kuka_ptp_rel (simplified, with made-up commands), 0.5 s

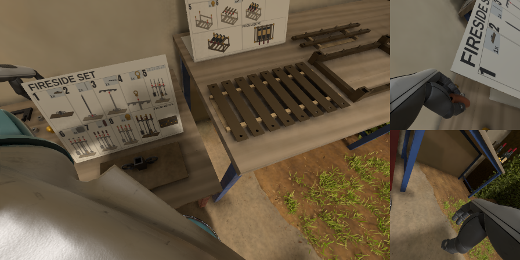R joints -59 34 9 100 27 8 8, 100 -419 520, 0 0 -100, 100 -1 0, 50, tips 15 14 125, 21 80 125, 4 79 125. L joints -15 41 78 91 59 -90 -37, 228 707 789, -11 6 -99, -96 -27 9, 20, tips 16 -29 124, 21 -64 126, 5 -65 125. Torso joints 168. Base. Head 33 59. Camera 189 37 1204, 44 28 -85, 54 -84 0

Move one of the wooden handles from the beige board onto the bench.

R: PTP_REL {A1 -0.01, A2 -0.05, A3 0.04, A4 0.07, A5 -0.02, A6 -0.07, A7 -0.03}
R: GRIP(50.3)
L: PTP_REL {A1 -5.46, A2 -16.26, A3 8.98, A4 7.25, A5 1.87, A6 1.06, A7 -7.40}
L: GRIP(5.6)
